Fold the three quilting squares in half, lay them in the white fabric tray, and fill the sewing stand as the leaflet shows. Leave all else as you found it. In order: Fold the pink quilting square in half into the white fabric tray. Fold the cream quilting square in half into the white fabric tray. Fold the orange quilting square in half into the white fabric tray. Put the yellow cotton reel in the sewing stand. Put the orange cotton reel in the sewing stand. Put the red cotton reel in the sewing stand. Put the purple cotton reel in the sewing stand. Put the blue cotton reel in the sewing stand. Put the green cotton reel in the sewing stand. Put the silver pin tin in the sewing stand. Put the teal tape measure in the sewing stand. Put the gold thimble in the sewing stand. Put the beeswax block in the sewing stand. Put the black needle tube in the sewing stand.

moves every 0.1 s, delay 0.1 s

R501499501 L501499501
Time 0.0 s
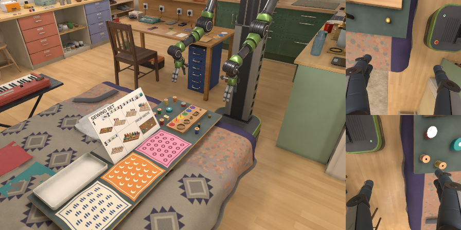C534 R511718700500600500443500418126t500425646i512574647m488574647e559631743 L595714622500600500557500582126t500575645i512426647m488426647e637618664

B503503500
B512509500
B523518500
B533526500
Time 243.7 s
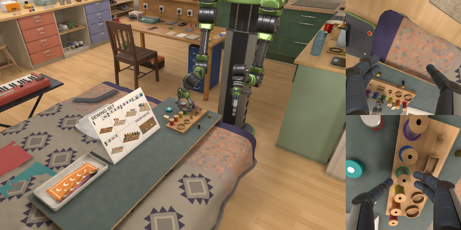C534 R518742628508600496594491468043t500469646i512529647m488530647e554701707 L593717583499600499475499403100t500559646i512442646m488442646e642704660

R500485501
hold
hold
hold
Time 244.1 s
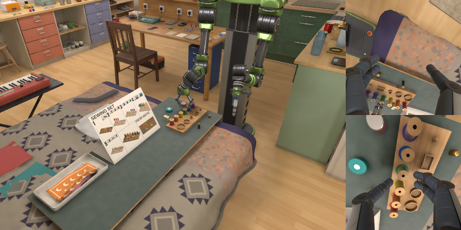C534 R518738628508600496594491468043t500469646i512529647m488530647e553701706 L593717583499600499475499403100t500559646i512442646m488442646e642704660

hold
R500499504500499500500t500495500i500506500m500505500
R499498507500497501500
R498498512500494501500
R496498517501491502500t500498500
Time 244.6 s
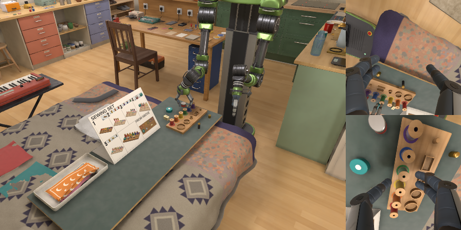C534 R518738629507600496595492470051t500465646i512534647m488534647e553701707 L593717583499600499475499403100t500559646i512442646m488442646e642704660

R496498522501489502500
R496498527501487502500
R496498529501486502500
R497499529501485502500
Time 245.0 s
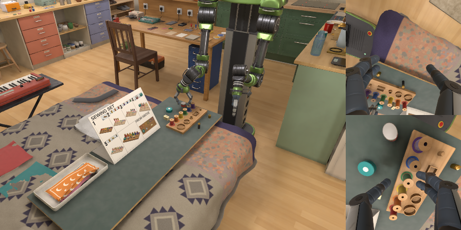C534 R517737636506600498598494482053t500464646i512535646m488535647e555703713 L593717583499600499475499403100t500559646i512442646m488442646e642704660

R498500529501485502500
R499501530501484501500
R500503532500484501500
R501505534500483500500
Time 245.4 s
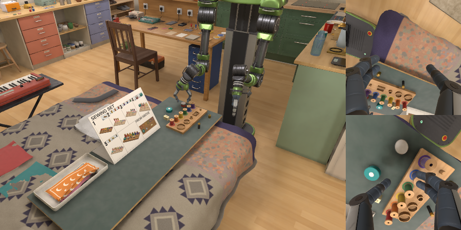C534 R516737646504600500600496499053t500464646i512535646m488535647e557705723 L593717583499600499475499403100t500559646i512442646m488442646e642704660

R503509534500482500500
R503512533500483500500
R503514528500486500500
R503516523500489500500
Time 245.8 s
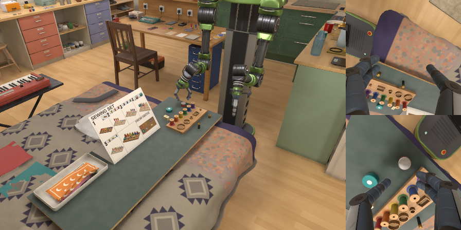C534 R517740656504600501598495519053t500464646i512535646m488535647e561706735 L593717583499600499475499403100t500559646i512442646m488442646e642704660

R502519515
R502523509
R501524505
R501524503
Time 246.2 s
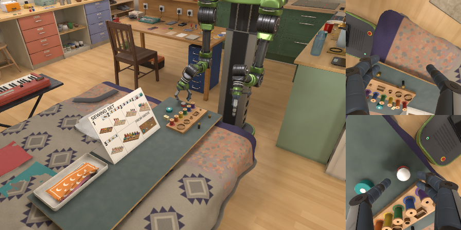C534 R517747661504600501596495526053t500464646i512535646m488535647e565706743 L593717583499600499475499403100t500559646i512442646m488442646e642704660

R500521502
R501517501
R501510501
hold
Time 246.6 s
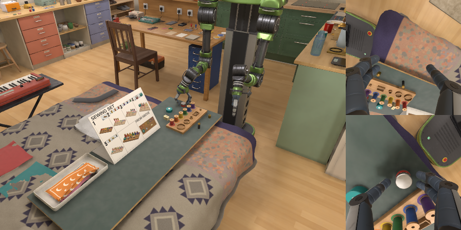C534 R517754661505600501596495526053t500464646i512535646m488535647e565706745 L593717583499600499475499403100t500559646i512442646m488442646e642704660

R500501501
hold
hold
Rt500509500i500492500m500492500
R499499500t500512500i500488500m500488500
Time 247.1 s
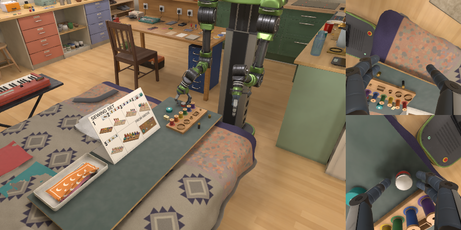C534 R517754661504600501596495526053t500464646i512535646m488534647e565706745 L593717583499600499475499403100t500559646i512442646m488442646e642704660

Rt500502500i500499500m500499500
Rt500507498i500494499m500494499
R500500501t500503500i500497500m500496500
Rt500508498i500494499m500493499
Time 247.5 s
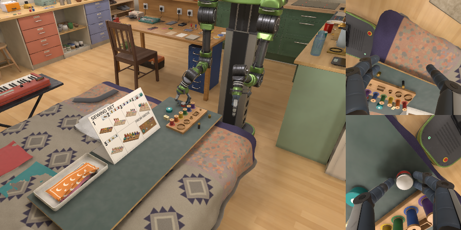C534 R517754661504600501596495526036t500473645i512527646m488527646e565706745 L593717583499600499475499403100t500559646i512442646m488442646e642704660

Rt500515495i500488497m500488497
Rt500518494i500487496m500487496
Rt500509497i500493498m500491497
Rt500508498i500493498
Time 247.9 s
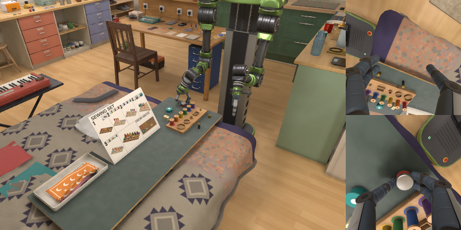C534 R517754661504600501596495526027t500479644i512523646m488523646e565706745 L593717583499600499475499403100t500559646i512442646m488442646e642704660

Rm500491498
Rt500507498m500492498
R501497500i500494499
R501492501
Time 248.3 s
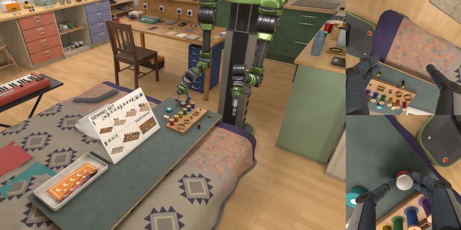C534 R517754661504600501596495526027t500478644i512523646m488523646e565706745 L593717583499600499475499403100t500559646i512442646m488442646e642704660

R501486500
R500480500
R500474498t500507498m500493498
R500471498500499500500t500506499
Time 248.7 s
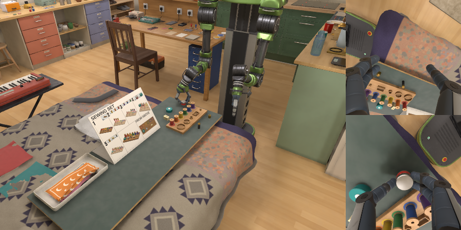C534 R517750661504600501597496526027t500478644i512523646m488523646e565706744 L593717583499600499475499403100t500559646i512442646m488442646e642704660

R501469493i500495499
R501470485500500499500m500494499
R502473476i500496499
R503477469500500498500t500505499m500495499
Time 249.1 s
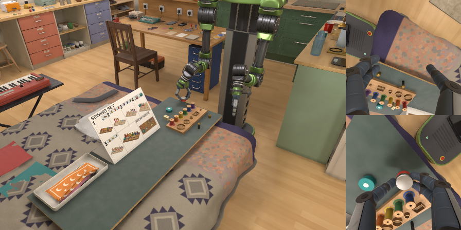C534 R517740658505600501596495526028t500478645i512523646m488523646e564706741 L593717583499600499475499403100t500559646i512442646m488442646e642704660

R504483466t500504499i500497499m500496499
R505488465t500503499i500498499m500497499
R505493464
R505496464t500502499
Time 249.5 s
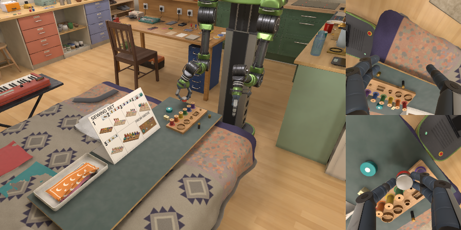C534 R518735647506600501596494527029t500477645i512523646m488523646e559706730 L593717583499600499475499403100t500559646i512442646m488442646e642704660

R505497463t500503499i500498500
R505497463t500505499i500497500m500496499
R505498462t500507498i500496499m500495498
R505498462i500495499m500494499
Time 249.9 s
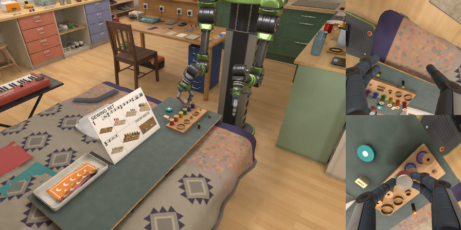C534 R520734635506600501596494526028t500477645i512523646m488523646e557704719 L593717583499600499475499403100t500559646i512442646m488442646e642704660

R504499462
R504500463t500505499
R503502463i500496499
R503504463t500504499m500495499
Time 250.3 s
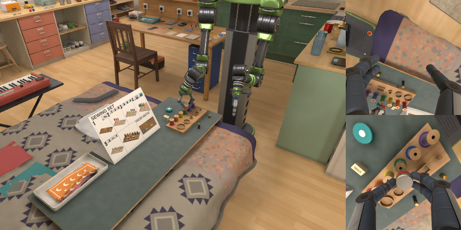C534 R521734622506600502596494526028t500478645i512523646m488523647e555702708 L593717583499600499475499403100t500559646i512442646m488442646e642704660

R502505463t500504499i500497499m500497499
R501507464t500503499i500498499
R500508467
R499510472i500498500
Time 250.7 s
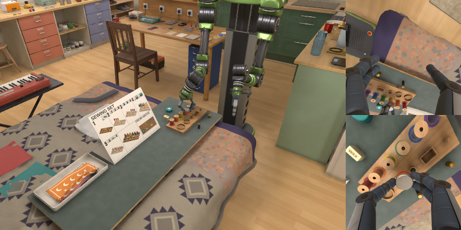C534 R521737610506600502596494527029t500477645i512523646m488523646e553697698 L593717583499600499475499403100t500559646i512442646m488442646e642704660

R498511479
R498510485t500505499i500497499m500496499
R499507490i500496499
hold
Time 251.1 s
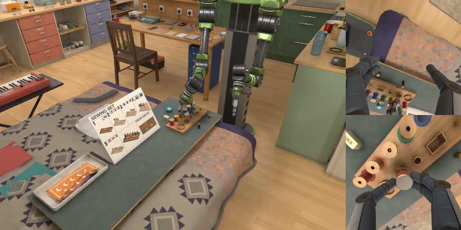C534 R521740603506600502596494526028t500477645i512523646m488523646e552694691 L593717583499600499475499403100t500559646i512442646m488442646e643705660

Rt500504499i500497499
Rt500503499
Ri500498499
Ri500498500m500497499
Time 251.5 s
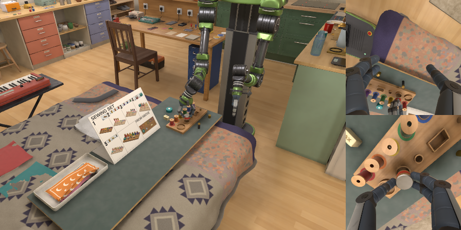C534 R521741602506600501596494526028t500477645i512523646m488523646e552693690 L593717583499600499475499403100t500559646i512442646m488442646e643705660

hold
Ri500497499m500496499
hold
Ri500497499
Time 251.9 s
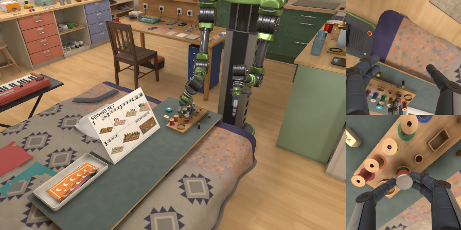C534 R521741602506600501596494526028t500477645i512523646m488523646e552693690 L593717583499600499475499403100t500559646i512442646m488442646e643705660

Rt500504499
R500501500500500501500
R500503500501500502500
R500506500
R501507500
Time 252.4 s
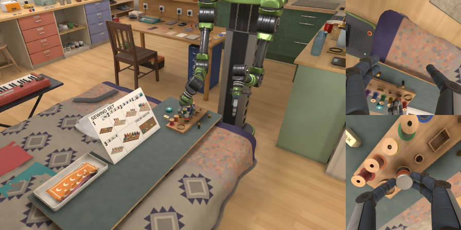C534 R521741602505600501596495526028t500477645i512523646m488523646e552693690 L593717583499600499475499403100t500559646i512442646m488442646e643705660

R500509501
R500509501
R500508501
R500506501
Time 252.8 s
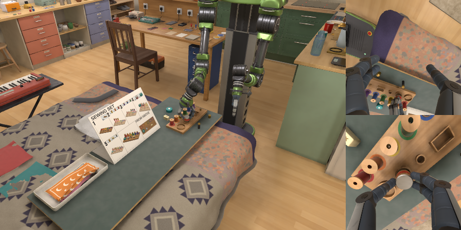C534 R521744602504600502596495526028t500477645i512523646m488523646e552693690 L593717583499600499475499403100t500559646i512442646m488442646e643705660

R500505501
R500505501
R500505501
R500505501
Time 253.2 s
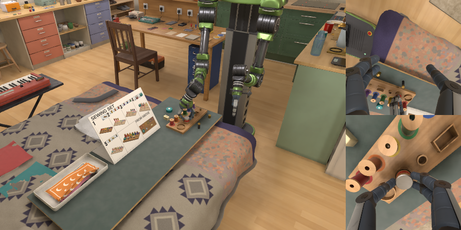C534 R521747602504600502596495526028t500477645i512523646m488523646e552693690 L593717583499600499475499403100t500559646i512442646m488442646e643705660

R500505501
R500504501
R501504501
R501503501
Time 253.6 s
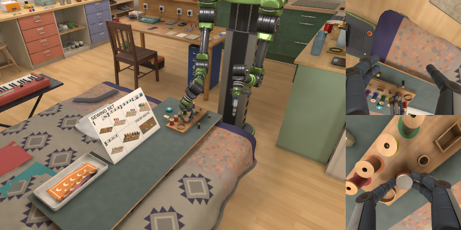C534 R521748602504600502596495526028t500477645i512523646m488523646e552693690 L593717583499600499475499403100t500559646i512442646m488442646e643705660

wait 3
Rt500502500i500498500m500498500
Rt500499500i500500501m500500501
Rt500498500i500502500m500502500
Rt500497500i500503500m500503500
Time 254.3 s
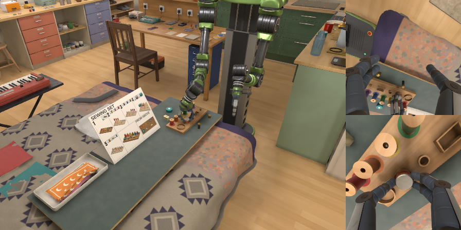C534 R521749602504600502596495526030t500476645i512523647m488523647e553693690 L593717583499600499475499403100t500559646i512442646m488442646e643704660

Rt500496500i500504500m500505500
Rt500494500i500506500m500508500
Rm500508500
Rt500496500m500504500
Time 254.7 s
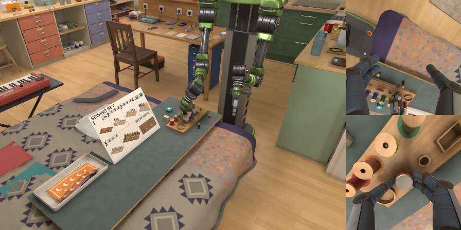C534 R521749602504600502596495526040t500471645i512528646m488529646e553693690 L593717583499600499475499403100t500559646i512442646m488442646e642705660

Ri500502500
hold
R500496501
R500491501
R500483501
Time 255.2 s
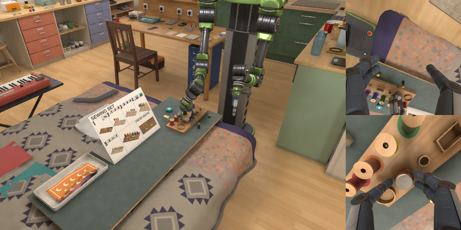C534 R521749602504600502596495526045t500469645i512531646m488531646e553693690 L593717583499600499475499403100t500559646i512442646m488442646e643705660

R500474501
R500471501
R500473501
R500480501
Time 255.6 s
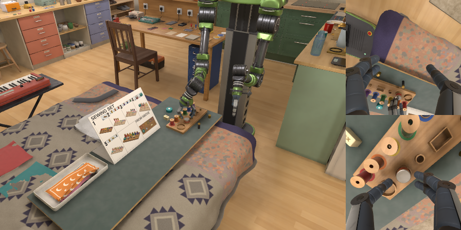C534 R521741602504600502596495526045t500469645i512531646m488531646e552693690 L593717583499600499475499403100t500559646i512442646m488442646e643705660

hold
hold
hold
hold
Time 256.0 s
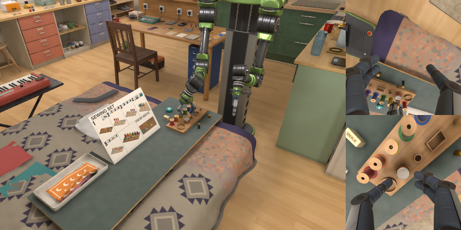C534 R521738602504600502596495526045t500469645i512531646m488531646e552693689 L593717583499600499475499403100t500559646i512442646m488442646e643705660

R498499504t500495500i500505500m500504500
R495498508500501500500t500490500i500509500m500509500
R491498514499502500500
R488497519499503500500
R484497525499504500500
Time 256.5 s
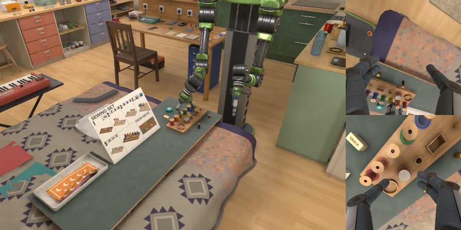C534 R519737604504600502597495525061t500460645i512538646m488538646e552694691 L593717583499600500475499403100t500559646i512442646m488442646e643705660

R482498529500505500500
R480498531500505500500
R479499532500505500500
R479499532500505500500
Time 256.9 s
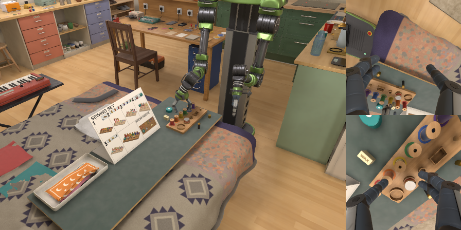C534 R513737613505600501598495520063t500459645i512539646m488540646e551697697 L593717583499600499475499403100t500559646i512442646m488442646e643705660

R478500533500505500500
R477501534500505500500
R476503535500505500500
R475505537500505500500
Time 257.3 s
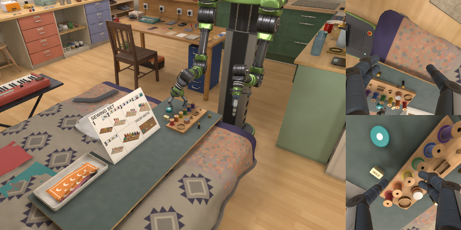C534 R506737623505600500599495515063t500459645i512539646m488540646e550700704 L593717583499600499475499403100t500559646i512442646m488442646e642705660

R474507538500505501500
R475509537500505501500
R476511535500504501500
R479513530500504500500
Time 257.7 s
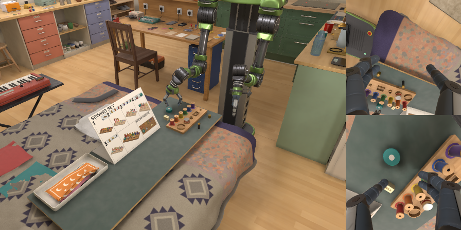C534 R497739635504600500599496509063t500459645i512539646m488540646e550702712 L593717583499600499475499403100t500559646i512442646m488442646e642704660

R483515525
R487518518
R492521512501501500500
R495524507
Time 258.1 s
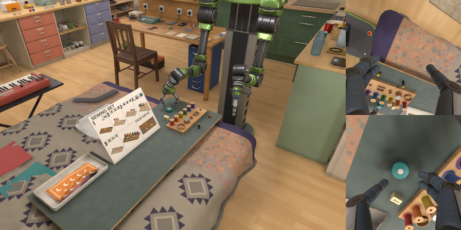C534 R492745643505600500600495506063t500459645i512539646m488540646e550703717 L593717583499600499475499403100t500559646i512442646m488442646e642704660

R497525504
R499523503
R500519502
R500512501
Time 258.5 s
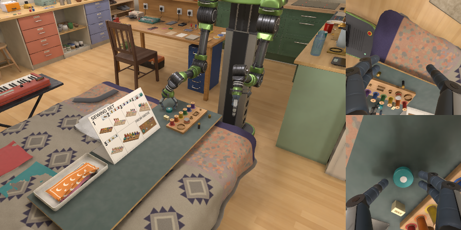C534 R491753644505600501600495506063t500459645i512539646m488540646e551704719 L593717583499600499475499403100t500559646i512442646m488442646e642704660

hold
hold
hold
R501499501
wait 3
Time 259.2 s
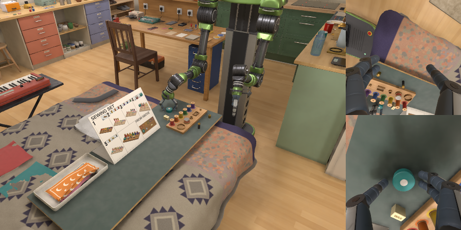C534 R491755644505600500600495506063t500459645i512539646m488540646e551704719 L593717583499600499475499403100t500559646i512442646m488442646e642704660

R500500501499500501500t500504500i500496500m500496500
R500501500499500502500t500512500i500489500m500488500
Rt500506500i500495500m500495500
Rt500502500
Rt500502500i500499500m500499500
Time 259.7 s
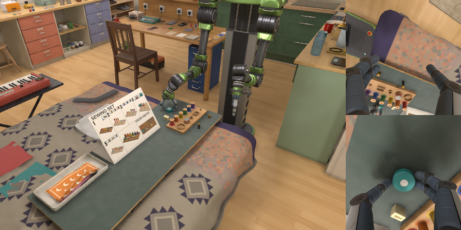C534 R491755644503600500600497506049t500467645i512533647m488533646e551704719 L593717583499600499475499403100t500559646i512442646m488442646e642704660

Rt500511498i500492499m500491499
Rt500503500i500497500m500497500
Rt500503500i500497500m500497500
Rt500509498i500492498m500493498
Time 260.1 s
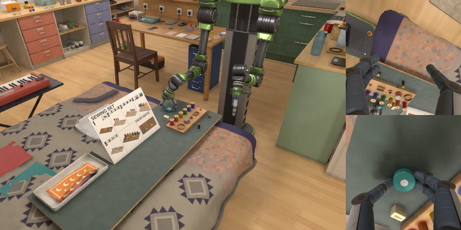C534 R491755644503600500600497506043t500470645i512530646m488530646e551704719 L593717583499600499475499403100t500559646i512442646m488442646e642704660

Rt500517495i500487497m500488497
Ri500487497m500488497
Rt500515496i500487497
R500497501t500513497i500488498m500489498
R501493501t500512497m500490498
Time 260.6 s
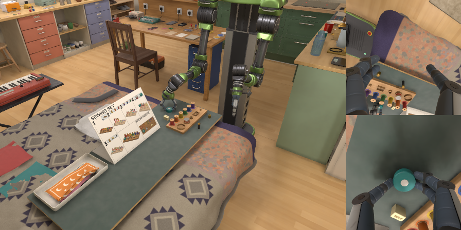C534 R491755644503600500600497506039t500472644i512529646m488529646e551704719 L593717583499600499475499403100t500559646i512442646m488442646e642704660

R501487500t500511498i500489498
R501481500t500510498i500490498m500491499
R501477498m500492499
R502473497t500509498i500491498m500493499
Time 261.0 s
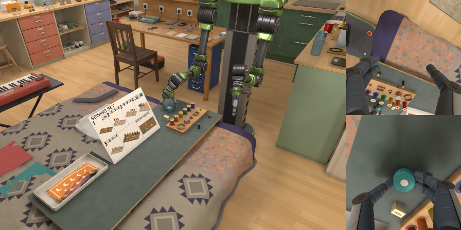C534 R491752644503600500600497506040t500472645i512529646m488528646e551704719 L593717583499600499475499403100t500559646i512442646m488442646e642704660

R504472492i500492498
R506472487t500508499i500493499m500494499
R508474481t500507499m500495499
R510476475i500494499
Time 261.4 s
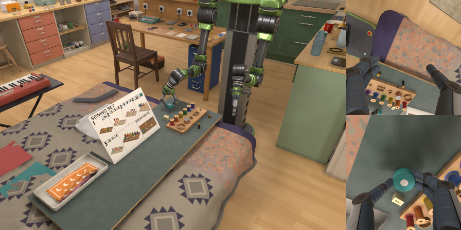C534 R492744642503600500600497506040t500471645i512529646m488528646e550703717 L593717583499600499475499403100t500559646i512442646m488442646e642704660

R511481471t500506499m500496499
R512486469i500495499
R513491470t500505499m500497499
R513494470
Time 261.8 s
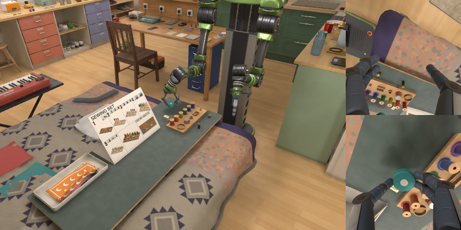C534 R495737633503600500600497506041t500471645i512529647m488529646e548701710 L593717583499600499475499403100t500559646i512442646m488442646e642704660

R513495469500500500500
R513496469
R513497468
R513497468
